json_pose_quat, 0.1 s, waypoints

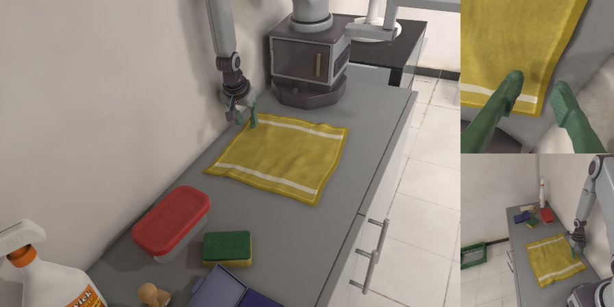R 267 -77 853, -26 -2 -96, 6 -100 0, 31. Camera 959 387 1434, -61 -47 -64, -53 84 -11
{"arm": {"position": [0.267, -0.077, 0.853], "rotation": [0.006, 0.991, 0.027, -0.134], "gripper": 0.031}}

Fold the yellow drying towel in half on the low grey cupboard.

{"arm": {"position": [0.267, -0.074, 0.847]}}
